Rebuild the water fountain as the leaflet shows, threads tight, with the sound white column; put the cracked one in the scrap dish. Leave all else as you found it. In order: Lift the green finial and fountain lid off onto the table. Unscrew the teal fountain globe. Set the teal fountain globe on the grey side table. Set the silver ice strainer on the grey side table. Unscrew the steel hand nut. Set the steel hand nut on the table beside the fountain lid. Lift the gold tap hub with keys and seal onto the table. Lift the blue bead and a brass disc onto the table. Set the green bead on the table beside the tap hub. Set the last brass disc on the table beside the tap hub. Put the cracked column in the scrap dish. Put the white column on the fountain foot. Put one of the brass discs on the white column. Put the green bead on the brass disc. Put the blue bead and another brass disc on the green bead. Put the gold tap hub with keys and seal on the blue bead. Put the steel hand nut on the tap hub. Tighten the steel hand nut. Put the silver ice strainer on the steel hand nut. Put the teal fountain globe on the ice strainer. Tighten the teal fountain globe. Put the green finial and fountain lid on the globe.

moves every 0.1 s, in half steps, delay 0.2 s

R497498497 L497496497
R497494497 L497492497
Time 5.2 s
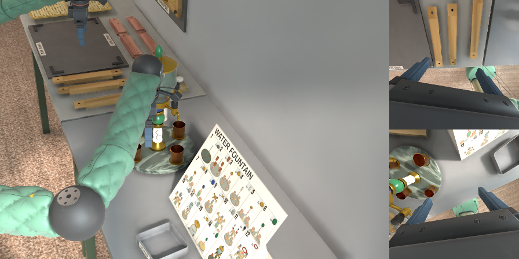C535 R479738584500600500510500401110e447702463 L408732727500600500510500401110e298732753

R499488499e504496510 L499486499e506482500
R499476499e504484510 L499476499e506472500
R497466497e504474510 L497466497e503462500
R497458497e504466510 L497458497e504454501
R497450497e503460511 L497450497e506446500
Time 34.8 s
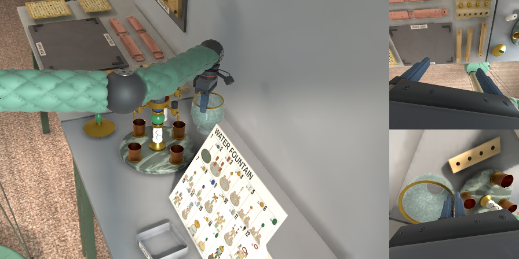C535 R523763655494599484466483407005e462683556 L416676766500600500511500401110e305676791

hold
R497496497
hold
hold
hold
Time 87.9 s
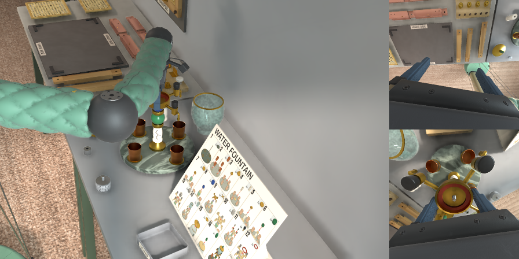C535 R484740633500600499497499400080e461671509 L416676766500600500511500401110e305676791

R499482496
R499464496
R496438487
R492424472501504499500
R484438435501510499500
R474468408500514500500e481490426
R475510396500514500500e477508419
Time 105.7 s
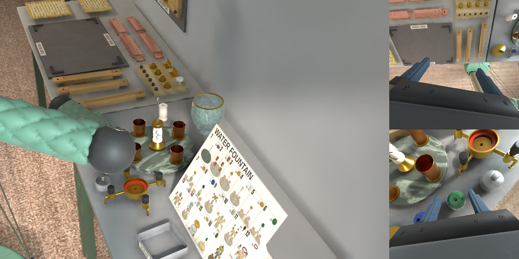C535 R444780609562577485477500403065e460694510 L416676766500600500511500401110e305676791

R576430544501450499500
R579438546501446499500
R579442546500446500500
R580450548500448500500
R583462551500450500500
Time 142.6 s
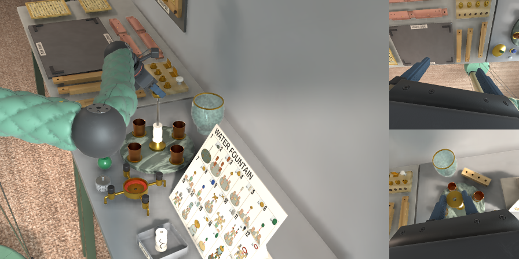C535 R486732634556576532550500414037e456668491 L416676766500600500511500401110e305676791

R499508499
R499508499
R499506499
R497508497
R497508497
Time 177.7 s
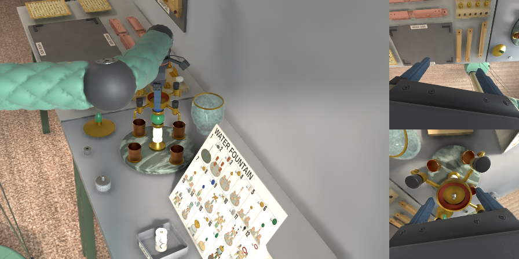C535 R484736633500600500499500400098e460651512 L416676766500600500511500401110e305676791

R425448489500482500460e493474493
R405474486499478501460e496488493
R397498486500476500460e499500496
R397524486500474500460e503512500
R404548487501476501474e507524507
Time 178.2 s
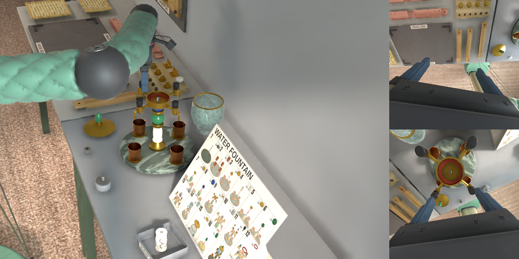C535 R470721631500600500511500401086e457641507 L416676766500600500511500401110e305676791

R422568489500482503500
R435584491499486501500
R441594491500486500500
R445592492500486500500e515554524
R442594489500486500500e514556528
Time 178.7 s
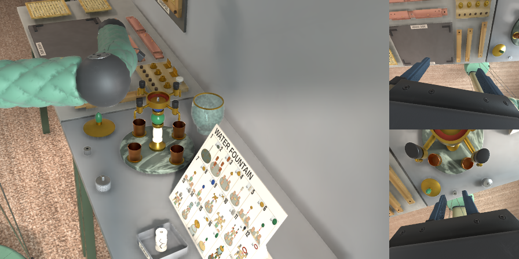C535 R448736629500600500530500405038e458647507 L416676766500600500511500401110e305676791

R445590492500488500500e514558526
R444594491501488501500e511564531
R448590492501488501500
R451586492500488500500
R458576494500490500500
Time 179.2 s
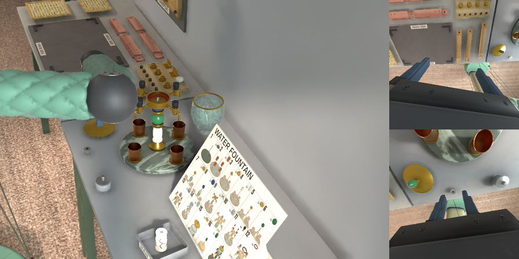C535 R433761627500600500541500409038e461661513 L416676766500600500511500401110e305676791

R472554494500494500500
R485532496501496499500
R494510497
R497500497500500500500
hold
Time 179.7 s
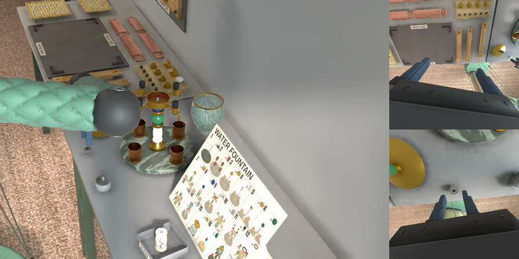C535 R424779626500600500548500412038e463674517 L416676766500600500511500401110e306676791

hold
R499506499
R499516499
R499532499
R500540497
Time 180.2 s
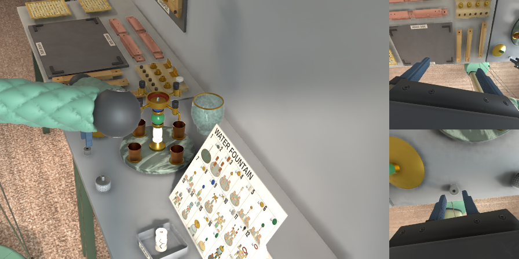C535 R424780626500600500548500413038e463674517 L416676766500600500511500401110e306676791

R500534497e501520513
R497522497
R499510499
hold
hold
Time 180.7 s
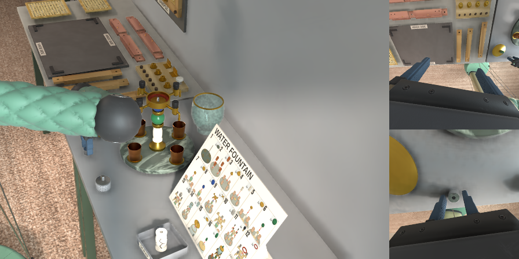C535 R424789626500600500548500412038e463679519 L416675766500600500511500401110e305675791

R499496499500500500462
hold
hold
hold
R497496497
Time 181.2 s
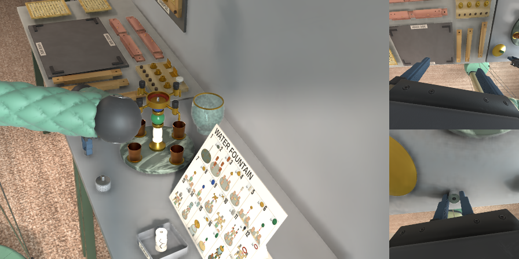C535 R424790626500600500548500413025e463680519 L416676766500600500511500401110e305675791

R499484499
R501464499
R510434499501496499500
R520410500500494500500
R533396502500492500500
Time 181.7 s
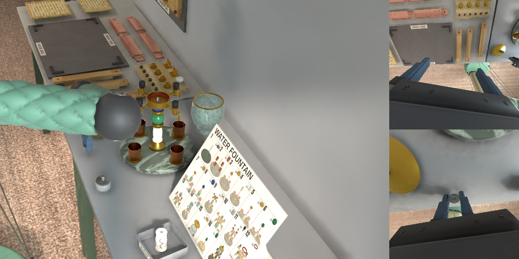C535 R425785626500600500549500413025e463678519 L416676766500600500511500401110e305675791

R540394503500490500500
R542394503500490500500e492434486
R545396503500490500500e490436484
R547396505500488500500e490446484
R548396504500488500500e489446486
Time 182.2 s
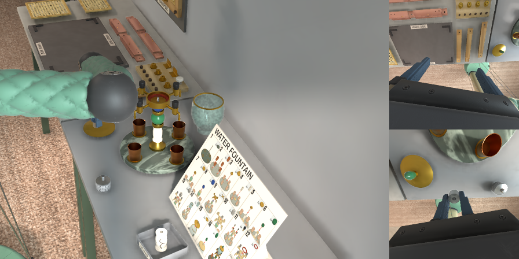C535 R435758628500600500556500417025e461660513 L416676766500600500511500401110e305676791

R549400502500488500500
R552400502500488500500
R559402507500486500500
R568416507500482500500
R583438508499480499500e500488508
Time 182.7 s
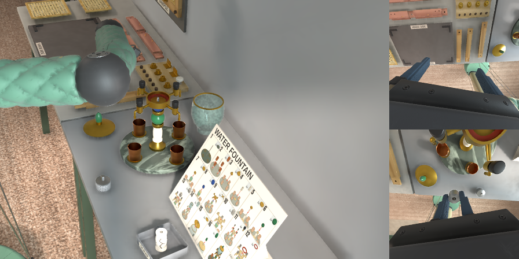C535 R447733629500600500564500423025e457645507 L416676766500600500511500401110e306676791

R597460509500478497500e504498518
R606484511501474499500e510516527
R605506510500474500500e514532531
R582534507500480500500e515540533
R554554504500488497500
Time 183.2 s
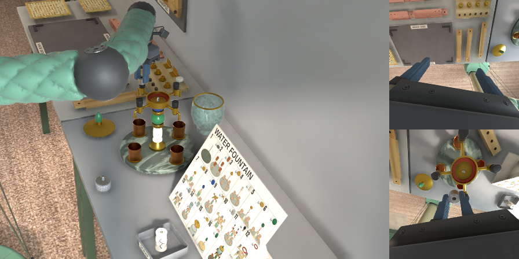C535 R471719631500600500578500437025e457642507 L416676766500600500511500401110e305676791

R525556500500494497500
R504540499
R496518499
hold
hold
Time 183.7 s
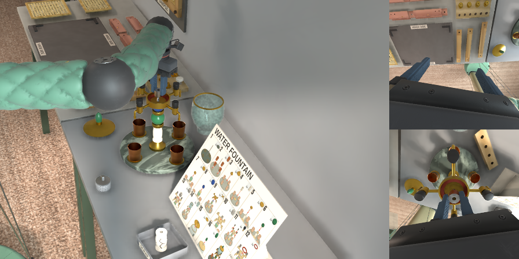C535 R484731633500600500584500446025e459650511 L416676766500600500511500401110e305676791

hold
R500504497
R500510497
R499512499
R499510499
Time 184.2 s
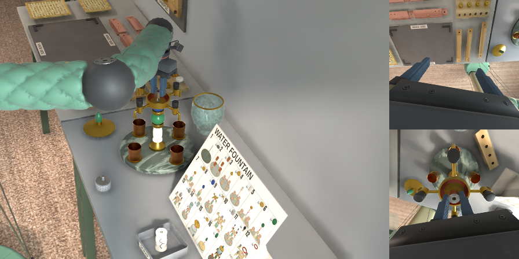C535 R484732633500600500584500446025e459651511 L416676766500600500511500401110e305676791

R497508497
R497506497
hold
hold
R499500499500546500500
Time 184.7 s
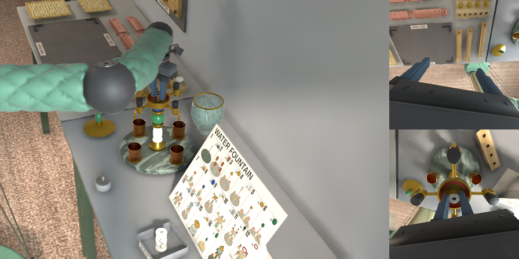C535 R484736633500600500584500446025e460653511 L416676766500600500511500401110e305676791

R499500499500592500500e501492516
R499500499501612499500
R499500499500612500500
R499500499500614500500e501490518
R499500499501612499500
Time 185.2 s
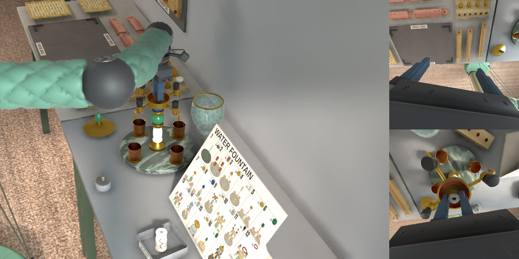C535 R484736633500600500535500406025e459650512 L416676766500600500511500401110e305676791

R499500499501614499500e500484520
R499500499500614500500
R499500499500612500500
R499500499501614499500e500486520
R499500499501614499500
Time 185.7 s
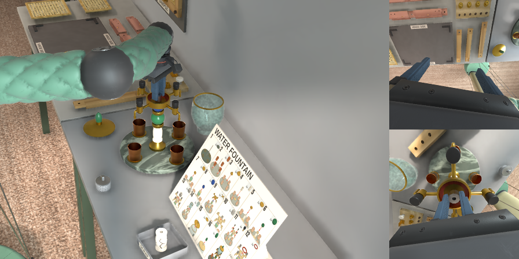C535 R484736633500600500438500422025e459645513 L416676766500600500511500401110e305676791

R499500499500614500500e498480521
R499500499500614500500
R499500499500612500500
R499500499500612500500e498482524
R499500499500612500500
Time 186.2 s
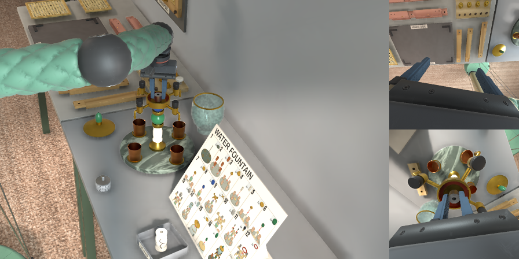C535 R484736633500600500401500515025e457639516 L416676766500600500511500401110e305676791

R499500499500614500500
R499500499500614500500e495476530
R499500499500612500500
R499500499500612500500
R499500499500610500500e492474535
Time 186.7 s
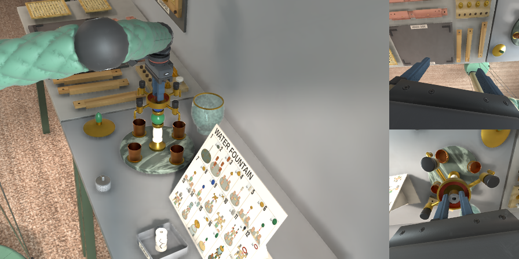C535 R484736633500600500464500593025e456631519 L416676766500600500511500401110e305676791

R499500499500614500500
R499500499500614500500
R499500499500614500500
R499500499500612500500e488468545
R499500499500604500513
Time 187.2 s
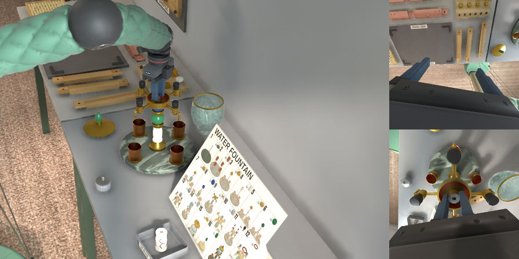C535 R484736633500600500562500578025e452621525 L416676766500600500511500401110e306676791

R499500499500564500500
hold
hold
R499498496500492500500
R496496496500454500500
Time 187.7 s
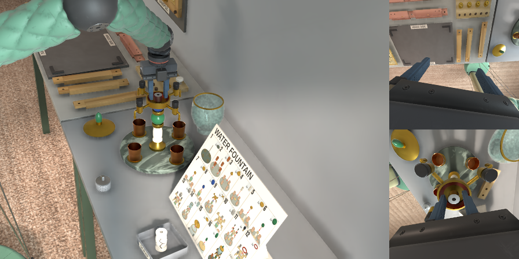C535 R484736633500600500596500529038e449613531 L416676766500600500511500401110e306676791

R497494497500412500500
R497496497500392500500
R500498497501386499500e523552486
R499500499501388499500
R499496499500388500500
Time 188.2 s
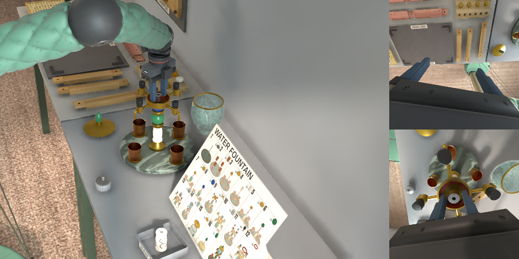C535 R484736633500600500559500581038e452620526 L416675766500600500511500401110e306676791

R496498499500386500500
R497496497500388500500e516546493
R499496496501390499500
R497498497501388499500
R497498497500388500500e513538502
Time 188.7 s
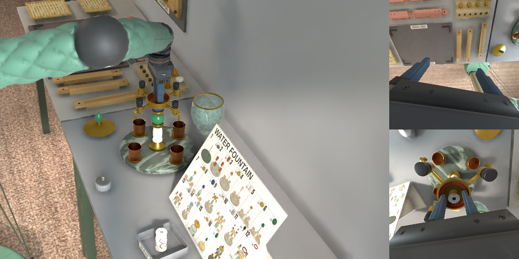C535 R484736633500600500460500591038e455630520 L416676766500600500511500401110e305676791

R499498499500388500500
R499496499500388500500
R497498497500388500500e510538502
R499496499501390499500
R499496499501388499500
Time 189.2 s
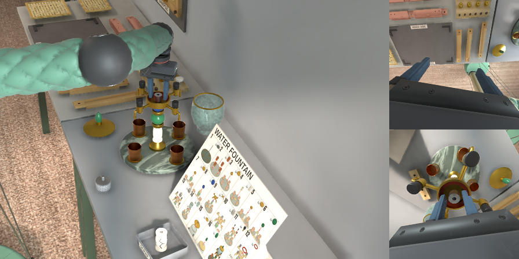C535 R484736633500600500401500511038e457639516 L416676766500600500511500401110e305676791

R497498497500388500500e508530506
R497498497500390500500
R497496497500388500500
R497498497500388500500e507528507
R499496499500388500500
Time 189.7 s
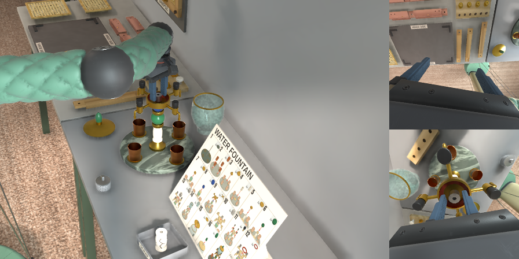C535 R484736633500600500440500420038e459645513 L416676766500600500511500401110e305676791

R499498499499386499500
R497498497500388500500e507528510
R497496497500388500500
R500496497501394499500e504518507
R499498499500404500462
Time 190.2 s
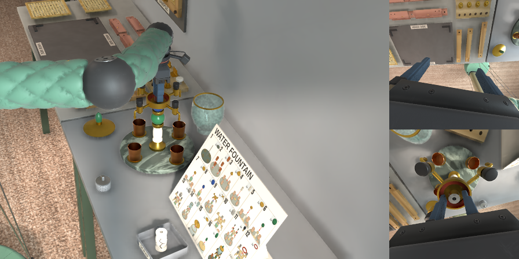C535 R484736633500600500539500408038e459650512 L416676766500600500511500401110e305676791

R497498497500436500500
R497498497500472500500
hold
R497498497500498500500
hold
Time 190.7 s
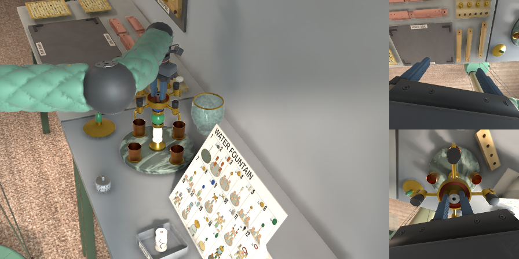C535 R484736633500600500584500446025e460653511 L416676766500600500511500401110e305676791

hold
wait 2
R499498496500546500500
R499498496500594500500e501494513
R497498497500612500500
R497498497500614500500
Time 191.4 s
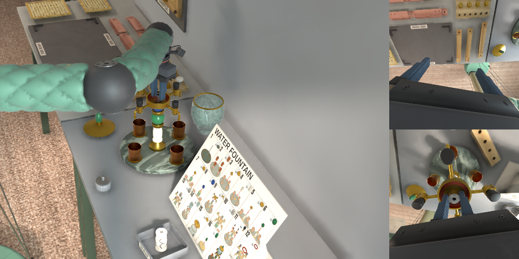C535 R484736633500600500577500437025e460653511 L416676766500600500511500401110e305676791

R497498497500614500500e501490518
R497498497500616500500
R497498497500614500500e500484520
R497498497500614500500
R499498499500612500500
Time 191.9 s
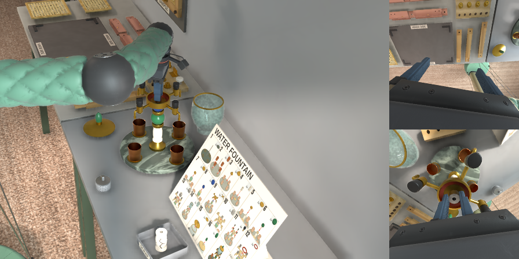C535 R484736633500600500474500404025e459648512 L416676766500600500511500401110e305676791

R499498499500612500500e500486520
R499498499500612500500
R499498499500612500500
R499498499500612500500e500484523
R499498499500614500500
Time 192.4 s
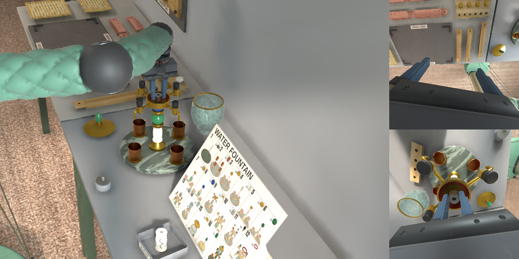C535 R484736633500600500404500474025e458642514 L416676766500600500511500401110e305676791

R500498500500612500500e498482524
R500498500501612499500
R500498500501612499500e497480525
R500498500500612500500
R500498500500614500500e494472531
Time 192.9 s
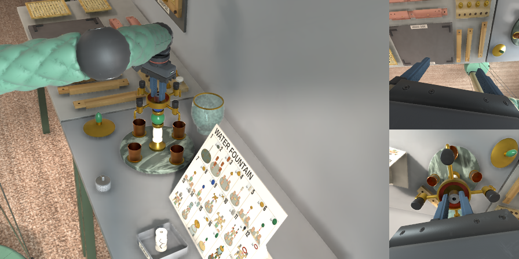C535 R484736633500600500429500570025e457635517 L416676766500600500511500401110e305676791

R501498499501612499500
R501498499501610499500
R501498499500612500500
R501498499499614499500e491468539
R500498497500614497500
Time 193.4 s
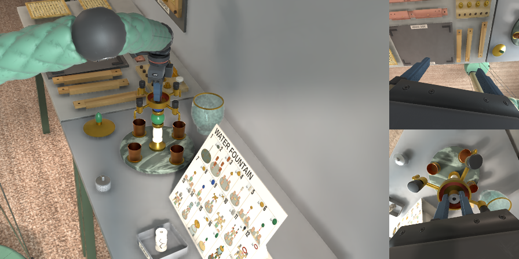C535 R484736633499600500524500597025e454626521 L416676766500600500511500401110e306676791

R500498497499612499500
R500498497500606500513e487468544
R500498497500566500500
R500498497499526499500
hold
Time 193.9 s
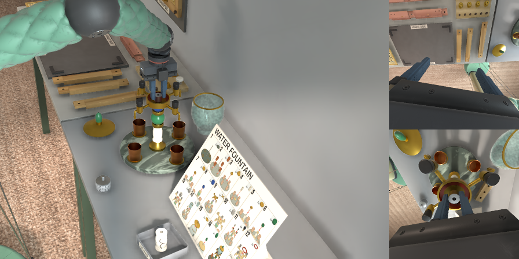C535 R484736633500600500594500533033e450616529 L416676766500600500511500401110e306676791

R497496497500492500500
R497496497500452500500
R497496497501412499500
R497498497500392500500
R497498497500388500500
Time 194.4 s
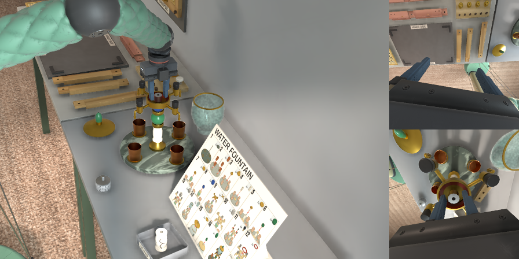C535 R484736633500600500586500551038e450615529 L416676766500600500511500401110e306676791

R499498499500388500500e520550489
R499498499500386500500
R499496499500388500500
R497498497500390500500e514542495
R499496496501388499500
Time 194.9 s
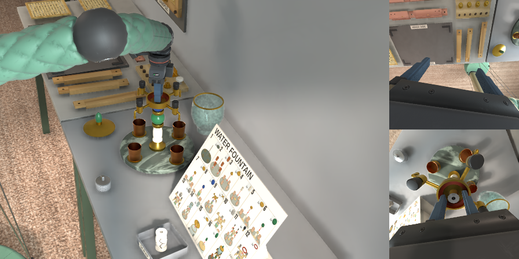C535 R484736633500600500510500600038e454627522 L416676766500600500511500401110e305676791

R497498497501386499500
R497498497500388500500
R497498497500386500500e511538503
R499496499500386500500
R497496500500388500500
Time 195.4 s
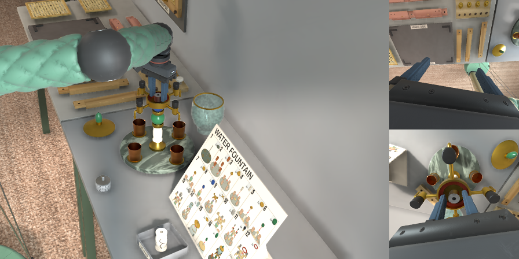C535 R484736633500600500420500560038e457636517 L416676766500600500511500401110e305676791

R497498497500386500500e510536504
R497498497500388500500
R497498497500390500500
R500498497500388500500e508530506
R500498497500388500500
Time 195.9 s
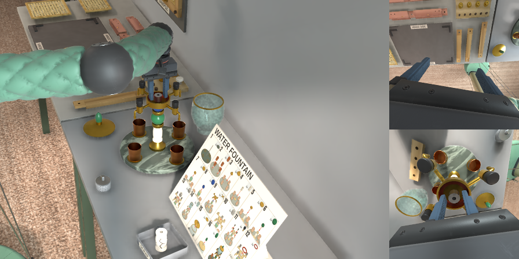C535 R484736633500600500408500461038e458643514 L416676766500600500511500401110e305676791

R497496497500388500500
R497496497500386500500e506526506
R499498499500386500500
R497498500500388500500
R497498497500390500500e506524509
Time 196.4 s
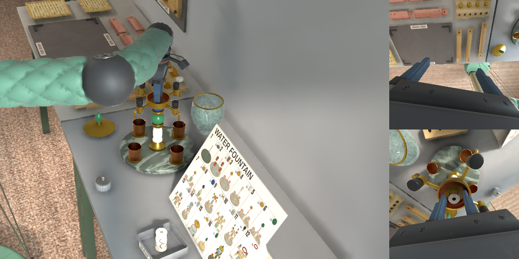C535 R484736633500600500499500400038e459649512 L416676766500600500511500401110e305676791

R497496497500392500500
R499496499500404500462
R499498499500434500500
R499498496500472500500
hold
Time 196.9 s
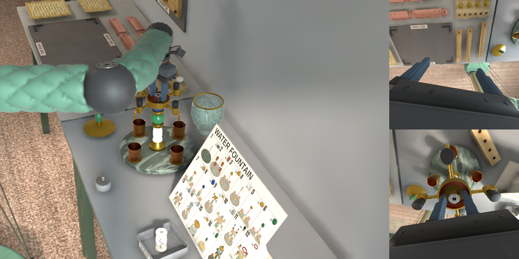C535 R484736633500600500581500441037e460654511 L416676766500600500511500401110e305676791

hold
hold
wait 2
R497496497500546500500e501494513
R497496497500592500500
R497496497500614500500
